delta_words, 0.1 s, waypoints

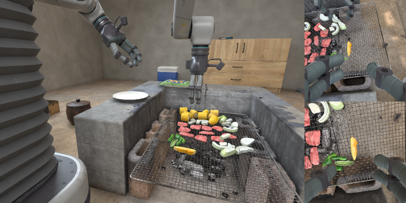R 165 158 622, 0 100 -1, -40 -1 -92, 50, tips 0 -34 146, 12 33 147, -12 33 147. L -67 32 635, 64 75 -16, -40 16 -90, 30, tips 0 24 146, 12 -23 146, -12 -23 146. Camera 593, 0 27 96, 100 -1 0

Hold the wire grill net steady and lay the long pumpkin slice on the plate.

R left 1 down 26 tipaway 1 open 1t500500500i500501500m500501500 L left 1 down 25 tipaway 1 close 1t500500500i500500501m500500501
